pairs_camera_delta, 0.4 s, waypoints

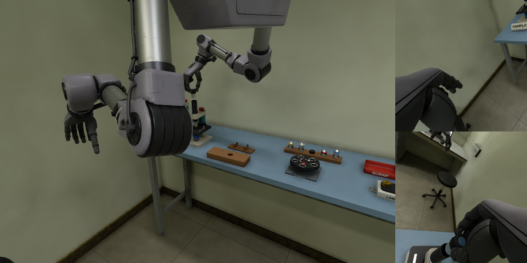R -22 -216 1221, 7 92 39, -91 22 -35, 21, tips 15 28 124, 22 64 125, 5 65 125, -12 43 56, -28 40 51. L -340 40 757, 5 92 39, 60 28 -75, 96, tips 15 12 123, 26 -105 124, 5 -106 125, -16 -106 122, -40 -102 103. Base. Camera 561, -4 -93 -37

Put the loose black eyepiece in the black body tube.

R: position x=+2 y=+7 z=+3 rotation rx=+0.2 ry=-0.1 rz=+0.1 grip=-14 thumb thumb_x=+5 thumb_y=+33 thumb_z=-14 index index_x=-2 index_y=-19 index_z=-7 middle middle_x=+0 middle_y=-16 middle_z=-7 ring ring_x=+0 ring_y=-1 ring_z=+0 little little_x=+0 little_y=+0 little_z=+0 | L: position x=+1 y=+1 z=+0 rotation rx=+0.0 ry=-0.2 rz=+0.1 | base forward=+1 left=+0 turn_left=+0.0
